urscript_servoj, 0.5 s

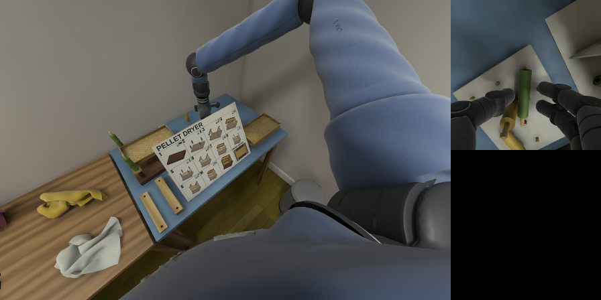R joints 108 26 -127 99 -60 11 -8, 781 -141 845, -1 -1 -100, -98 19 1, 32, tips 0 -28 177, 15 27 178, -15 27 178. Torso joints 672. Base. Camera 127 -29 1479, 57 -20 -80, -33 -94 0
servoj([1.8792, 0.4459, -2.2155, 1.7361, -1.0406, 0.1931, -0.1332])
rq_move(201)
set_thumb([0.000, -0.028, 0.177])
set_index([0.015, 0.027, 0.178])
set_middle([-0.015, 0.027, 0.178])
set_torso([0.672])
set_base([0.000, 0.000, 0.0000])

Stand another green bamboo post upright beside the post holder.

servoj([1.8345, 0.4430, -2.2182, 1.7155, -1.0164, 0.1623, -0.1354])
rq_move(212)
set_thumb([0.000, -0.022, 0.176])
set_index([0.015, 0.022, 0.178])
set_middle([-0.015, 0.022, 0.178])
set_base([0.000, 0.000, 0.0002])
